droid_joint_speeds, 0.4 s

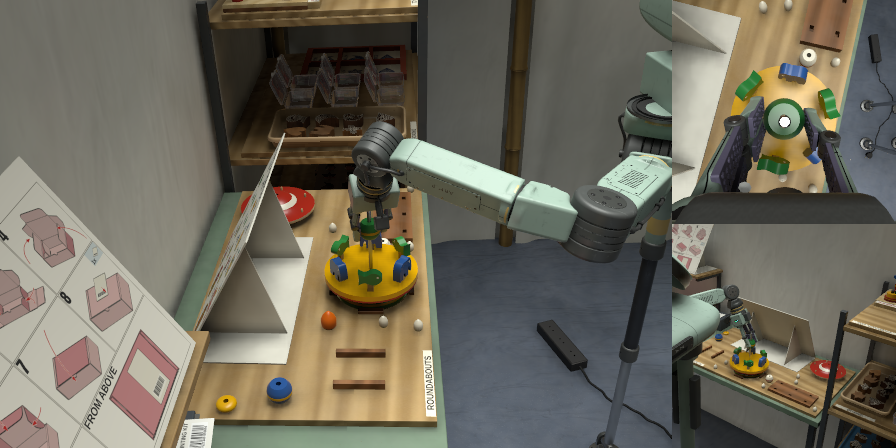R joints -54 97 79 90 62 83 -130, 769 -36 169, 1 -46 -89, -100 -3 0, 42. Torso joints 609. Base. Camera 935 1151 916, -7 -85 -53, -99 12 -6

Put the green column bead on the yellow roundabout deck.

[-0.03, -0.19, 0.16, 0.09, 0.18, -0.16, 0.04, 0.70, -0.006, 0.000, 0.000, 0.000]
